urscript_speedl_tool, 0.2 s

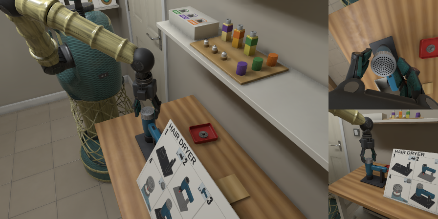R -93 611 727, 0 100 0, 98 0 -22, 68. Camera 1643, -2 64 77, 100 4 0

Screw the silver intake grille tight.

speedl(in_tool([0.000, 0.003, -0.002, 0.00, 0.00, -0.04]), a=5)
rq_move(98)
